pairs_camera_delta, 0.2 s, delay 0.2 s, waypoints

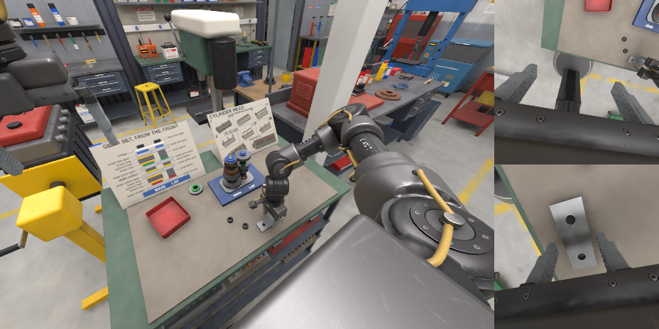R 98 226 754, -1 74 67, -52 -58 63, 58. L -277 -23 274, 0 73 68, 82 -39 42, 110. Base. Head -35 43. Camera 725, 0 -73 -68

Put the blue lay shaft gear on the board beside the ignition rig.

R: position x=-15 y=-88 z=-37 rotation rx=-2.4 ry=+14.9 rz=+27.0 grip=-17 | L: position x=+1 y=+0 z=+0 rotation rx=+0.1 ry=+0.0 rz=+0.0 | base forward=+1 left=+0 turn_left=+0.0
